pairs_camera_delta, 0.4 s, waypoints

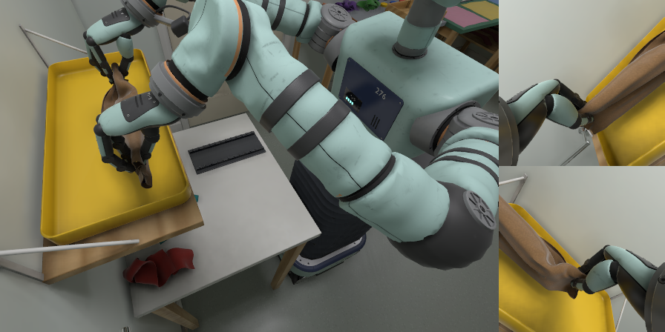R -245 -161 448, -28 66 70, -87 14 -47, 0, tips 12 29 105, 18 40 105, 3 40 105. L -161 -7 338, -27 66 70, 87 -14 47, 0, tips 13 -27 105, 19 -40 105, 4 -40 106. Base. Camera 709, 3 -59 -80

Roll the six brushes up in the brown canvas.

R: position x=-3 y=+2 z=+0 rotation rx=+0.1 ry=+0.1 rz=-0.1 grip=+1 thumb thumb_x=+1 thumb_y=+14 thumb_z=-5 index index_x=-1 index_y=-9 index_z=-4 middle middle_x=+0 middle_y=-4 middle_z=-2 | L: position x=-4 y=+2 z=+1 rotation rx=+0.1 ry=+0.1 rz=-0.1 grip=-1 thumb thumb_x=+1 thumb_y=-15 thumb_z=-5 index index_x=-2 index_y=+9 index_z=-4 middle middle_x=+0 middle_y=+5 middle_z=-2 | base forward=-29 left=+0 turn_left=+0.0
